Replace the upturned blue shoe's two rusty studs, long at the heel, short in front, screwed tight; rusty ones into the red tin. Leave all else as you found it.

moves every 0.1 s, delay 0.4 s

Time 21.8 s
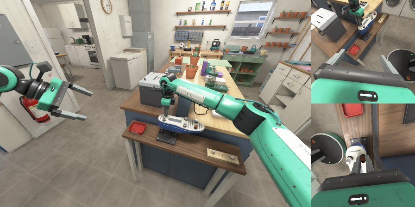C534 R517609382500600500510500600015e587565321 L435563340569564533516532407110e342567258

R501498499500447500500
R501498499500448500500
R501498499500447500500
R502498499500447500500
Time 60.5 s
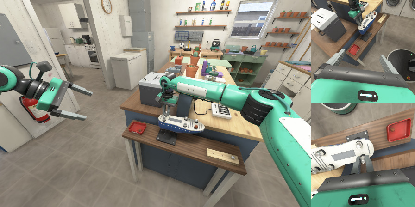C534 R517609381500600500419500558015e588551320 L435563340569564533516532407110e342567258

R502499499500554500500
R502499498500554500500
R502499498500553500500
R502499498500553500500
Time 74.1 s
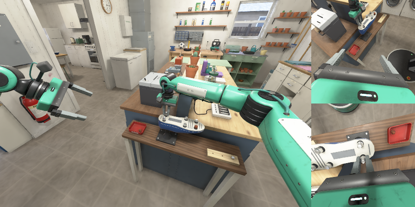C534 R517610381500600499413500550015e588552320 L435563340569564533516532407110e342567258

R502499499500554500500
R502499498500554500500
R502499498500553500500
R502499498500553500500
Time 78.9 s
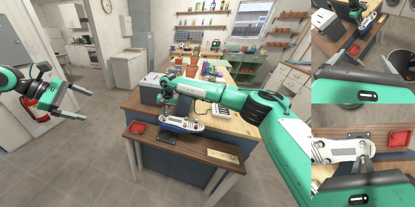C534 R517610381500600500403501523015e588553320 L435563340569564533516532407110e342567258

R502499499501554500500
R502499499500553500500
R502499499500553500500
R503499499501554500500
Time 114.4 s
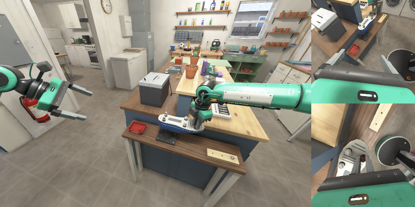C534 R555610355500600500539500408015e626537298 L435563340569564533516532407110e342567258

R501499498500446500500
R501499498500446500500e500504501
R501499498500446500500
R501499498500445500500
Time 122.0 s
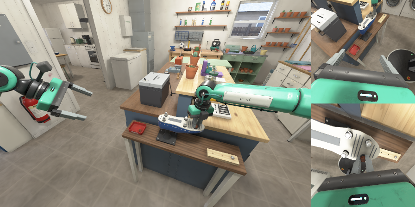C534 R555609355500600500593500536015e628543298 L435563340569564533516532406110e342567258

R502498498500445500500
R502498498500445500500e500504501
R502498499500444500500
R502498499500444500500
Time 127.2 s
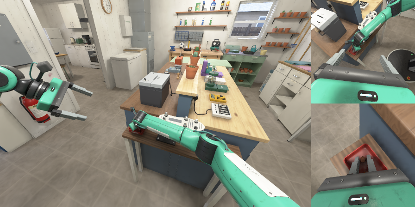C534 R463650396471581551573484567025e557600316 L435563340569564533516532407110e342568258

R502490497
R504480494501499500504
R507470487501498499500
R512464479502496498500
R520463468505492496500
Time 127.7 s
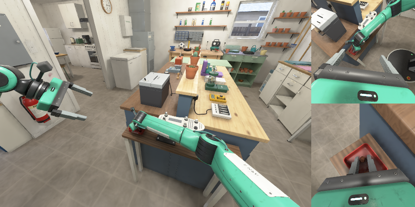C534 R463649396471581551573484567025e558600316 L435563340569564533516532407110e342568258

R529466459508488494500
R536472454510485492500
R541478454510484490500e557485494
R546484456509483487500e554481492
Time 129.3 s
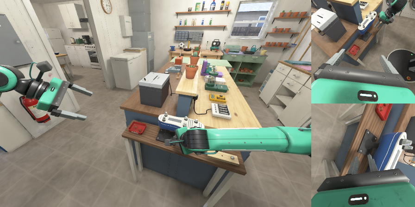C534 R532626344484579559465440572029e629570299 L435562340569564533516532407110e342568258

R568510489489482477500e526482458
R566510492479483482500
R563510494471485488500
R559510496469486495500
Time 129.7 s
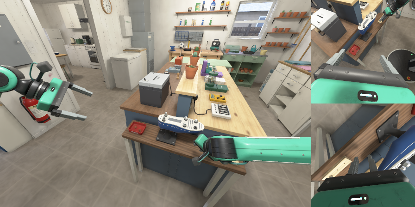C534 R560630338498581558426460554029e645561282 L435563340569564533516532407110e342567258

R553510497471488501500
R545511497477492503500
R536512498485496503500
R524513499492499502500e499502502
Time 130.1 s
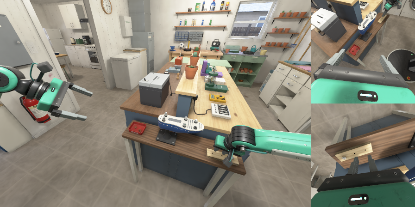C534 R591635335506597525407496537029e655553264 L435563340569564533516532407110e342567258

R514512499496500501500 Le501502503
R505508500
R501504500
hold
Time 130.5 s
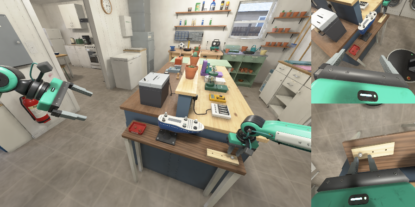C534 R605640335500600502405500530029e656554262 L435563340569564533516532407110e341567258

R500500499
hold
hold
hold
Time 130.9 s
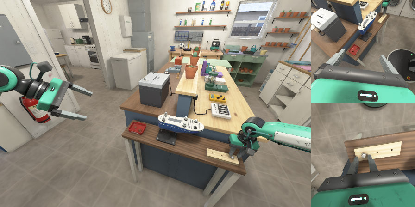C534 R607643335500600499405500530029e656554263 L435563340569564533516532407110e341567258

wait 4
R499505499
R498510499
R499512499
R500511499
R500508498
R499505498
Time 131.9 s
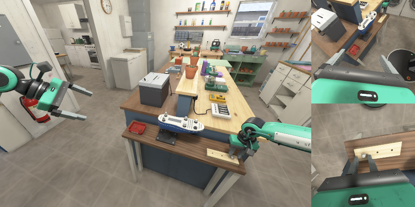C534 R607645335500600500405500530029e655555264 L435563340569564533516532407110e341567258

R500502499
hold
hold
R500499499500500500471
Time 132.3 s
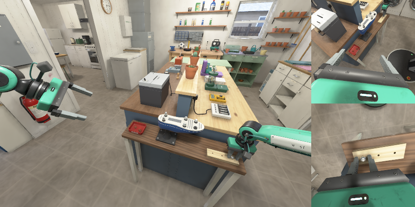C534 R607649335500600499405500530029e655557264 L435563340569564533516532407110e341567258

hold
hold
hold
hold
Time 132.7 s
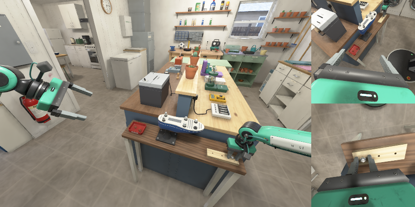C534 R607650335500600500405500530029e655557265 L435563340569564533516532407110e341567258

hold
R499489499
R498478500501499500500
R493465502505495498500
R486457505510490496500
R476452509517485493500e500483495
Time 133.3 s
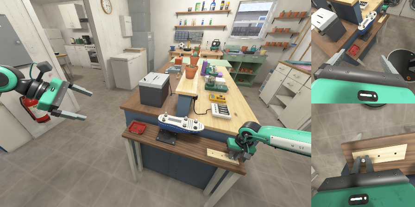C534 R607650335500600499405500530015e655557265 L435563340569564533516532407110e341567258

R467451513522481491500
R460453515522478490500
R456455517518477491500
R455459518507476494500
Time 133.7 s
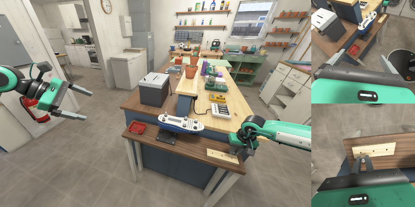C534 R602634337504599511402502520015e656551261 L435563340569564533516532407110e341567258

R455462518495476496500e475472536
R456467517485479498500e468470542
R457471516480481499500e462475545
R458477516479483500500e459483546
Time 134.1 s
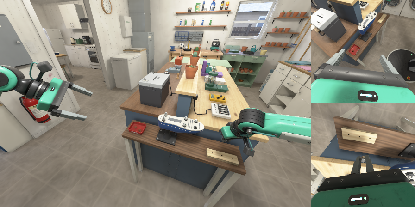C534 R588616343509592538401512494015e654546264 L435562340569564533516532407110e341567258

R460485515481486500500e458491544
R470501510486489500500e466501535
R481514506491492500500e478508524
R492516503496495500500
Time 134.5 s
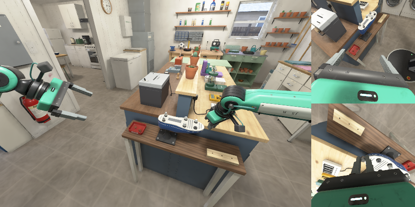C534 R567601351501598520410510457015e637533286 L435563340569564533516532407110e342567258

R498512500499497500500
R501508499
R501504499
R501501499500500500500
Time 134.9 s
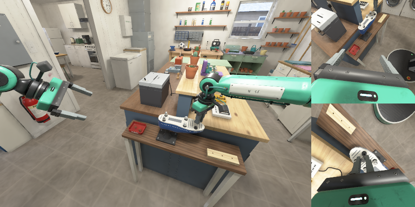C534 R556602355500600501417501444015e627533295 L435563340569564533516532406110e342567258

hold
hold
hold
hold
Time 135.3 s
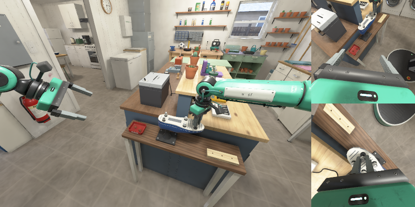C534 R555606356500600500419500442015e626535297 L435563340569564533516532407110e342567258

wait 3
R502505498
R503510497
R502510498
R501507499
R501503499
hold
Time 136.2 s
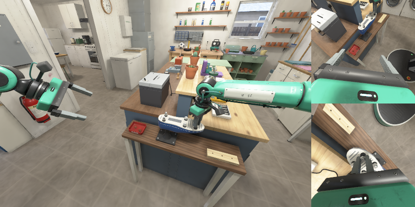C534 R555608355500600500419500442015e627537297 L435563340569564533516532407110e342567258

hold
R502502499500523500500e497496501
R501502499500545500500
R502502499500554500500
R502502499500556500500e497493500
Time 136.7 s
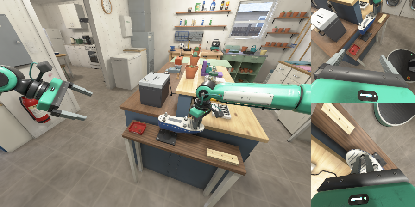C534 R555610355500600500419500442015e627537298 L435563340569564533516532407110e342567258

R502502499500556500500
R502501499500556500500e496492500
R502501499500556500500
R502501499500556500500e495490500
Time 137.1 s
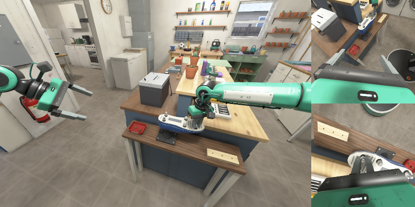C534 R555610355500600500401500489015e626535298 L435563340569564533516532407110e342567258

R503501499500556500500
R503501499500555500500e494490500
R503501499500556500500
R503501499500556500500
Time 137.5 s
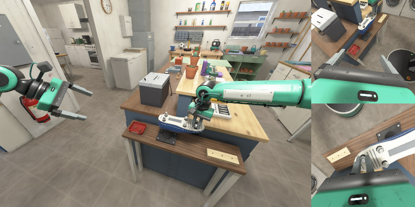C534 R555610355500600499432500573015e624530297 L435563340569564533516532407110e342567258

R503501499500556500500e493489500
R503501498500555500500
R503501498500556500500
R503501498500556500500e497498501
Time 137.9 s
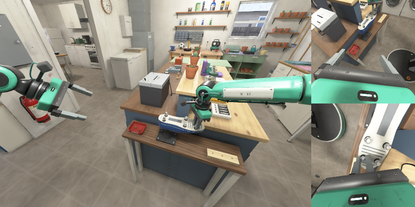C534 R555610355500600500496500600015e623527297 L435563340569564533516532407110e342567258

R503501498500556500500
R503501498499555500500e500503502
R502501498499556500500
R502501498500556500500e498499501
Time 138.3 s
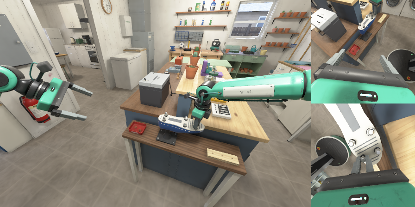C534 R555610355499600500577500564015e620522296 L435563340569564533516532407110e342567258

R502501497500556500500e500504502
R502501497499555500500
R502501498499555501500e498501502
R501500498500556501500e499503502
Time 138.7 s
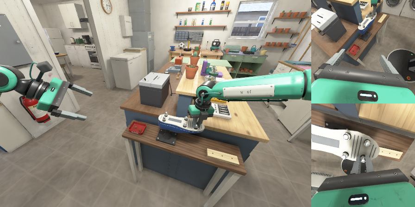C534 R555610355500600501599500487015e620521296 L435563340569564533516532407110e342567258

R501500498500556500500
R501500498500555501500e501504502
R501500498500555501500
R501500498500552501500
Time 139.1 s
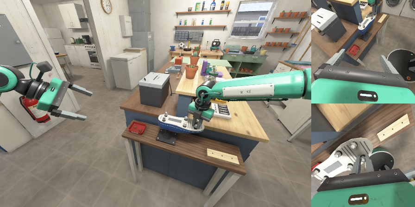C534 R555610355500600501559500419015e620521296 L435563340569564533516532407110e342567258

R501499499500533500500
R501497499
R501497499500502501500
hold
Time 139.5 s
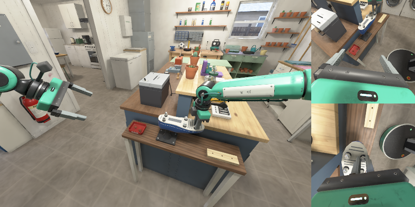C534 R555610355500600500482500402015e619520296 L435563340569564533516532407110e342566258

R501497499500500500500
hold
R501497499500500500510
hold
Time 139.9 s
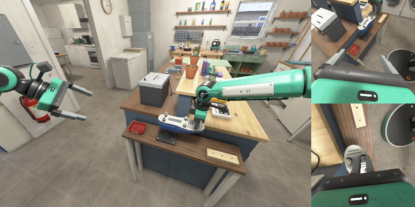C534 R555610355500600500463500407015e619520296 L435563340569564533516532406110e342566257

hold
hold
R501500499500496500500
R501500499500477500500
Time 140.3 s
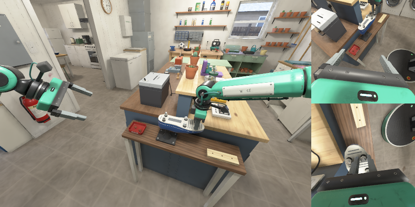C534 R555609355500600500463500407025e618519296 L435563340569564533516532407110e342566258

R501500499500457500500
R501500499500448500500
R501499498500446500500
R501500498500446500500e505512502
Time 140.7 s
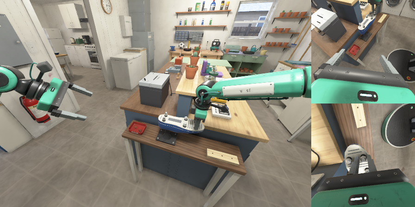C534 R555609355501600500476500403025e619521296 L435563340569564533516532407110e342566258

R500500499500446500500
R500500499500446500500
R501499499500446500500
R501500499501446500500e504509501
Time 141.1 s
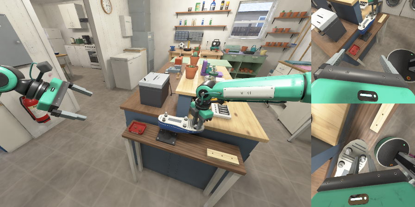C534 R555609355500600500552500415025e622526296 L435563340569564533516532407110e342567258

R501500499501446500500
R501500498500446500500
R501499498500446500500
R501499499500446500500e501508502
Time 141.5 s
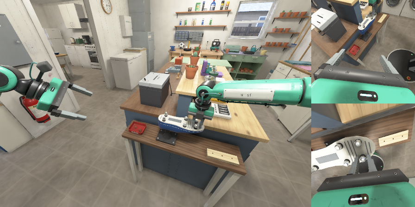C534 R555609355500600500595500469025e624530297 L435563340569564533516532407110e342567258

R501500499500446500500
R500499499500446500500
R501500499500446500500
R501500499500446500500e501508502
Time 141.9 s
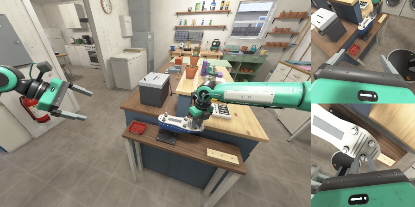C534 R555610355500600500583500555025e626535297 L435563340569564533516532407110e342567258

R501500499500446500500
R500499498500446500500
R501499498500446500500e500507502
R501499499500445500500
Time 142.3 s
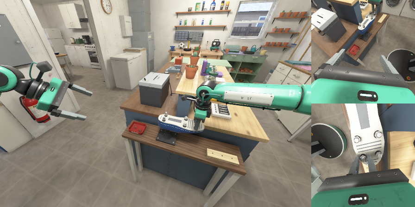C534 R555610355500600500518500598025e627539297 L435563340569564533516532407110e342567258

R501500499500446500500e499505502
R501500499500446500500
R500499499500446500500
R501500499500446500500
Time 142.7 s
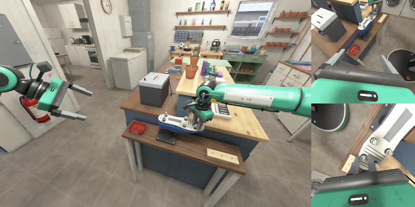C534 R555609355500600500441500581025e628541298 L435563340569564533516532407110e342567258

R501500499500449500500e499504502
R501499499500468500500
R501499499500488500500
hold
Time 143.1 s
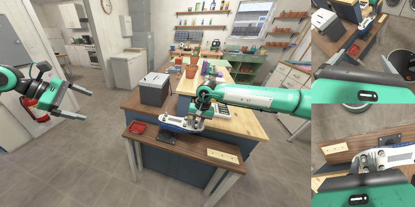C534 R555610355500600500401500514025e629544298 L435562340569564533516532407110e342567258

R501499499500500500475
hold
hold
hold
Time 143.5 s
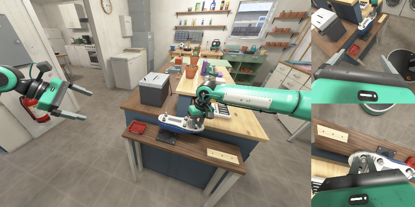C534 R555610355500600500401500485025e628544298 L435563340569564533516532407110e342567258

R502499499500504500500
R502499499500523500500
R502499499500543499500
R502499499500553499500e497494501
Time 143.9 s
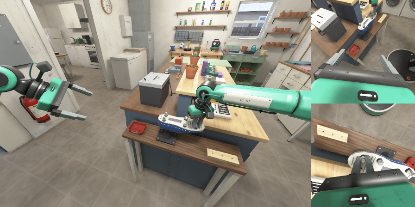C534 R555610355500600499401500485015e629544298 L435563340569564533516532407110e342567258

R502499499500555500500
R502499499500555500500
R503499499500555499500e498493500
R503499499500555499500
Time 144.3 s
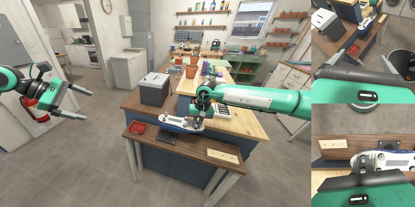C534 R555610355500600499407500536015e628543298 L435563340569564533516532407110e342567258

R503499499500555499500
R503499498500555500500e497492500
R503499498500555500500
R503499498500555499500
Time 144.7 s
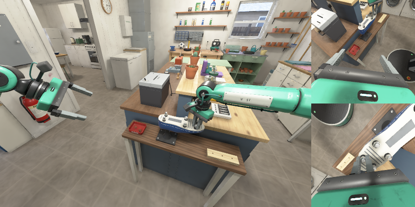C534 R555610355499600500461500592015e628541298 L435563340569564533516532407110e342567258

R503499498500555499500e497493500
R503499498499555500500
R503499498499555500500e495489500
R503499497499555500500
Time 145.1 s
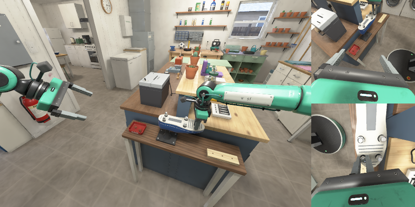C534 R555610355499600500539500592015e627538297 L435563340569564533516532406110e342567257

R503499497499556499500
R503499497499555499500
R502499497499555500500
R502499497499555500500e493489501
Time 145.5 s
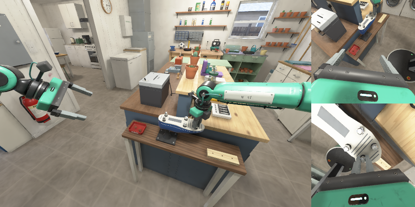C534 R555610355499600501594501535015e626534297 L435563340569564533516532407110e342567258

R502499497499555500500
R502499497499555500500
R502499498500555500500
R501499498500555500500e492487500
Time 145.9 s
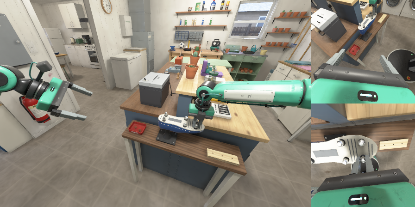C534 R555610355500600501590501457015e624530296 L435562340569564533516532407110e342567258

R501499498500555500500
R501499498500555501500
R501499498500551501500
R501499499500532500500
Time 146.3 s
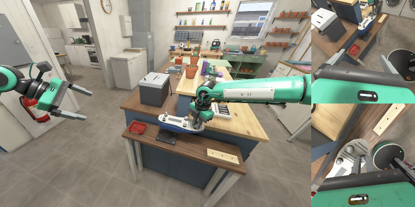C534 R555610355500600501531500405015e622525296 L435563340569564533516532407110e342567258

R501498499500512500500
hold
hold
R501498499500500500510
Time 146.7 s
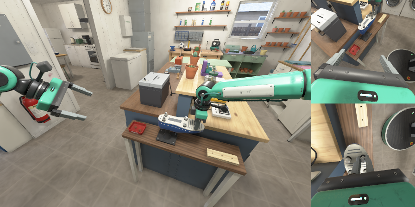C534 R555610355501600500465500406015e619521296 L435563340569564533516532407110e342567258

hold
hold
hold
R501500499500496500500
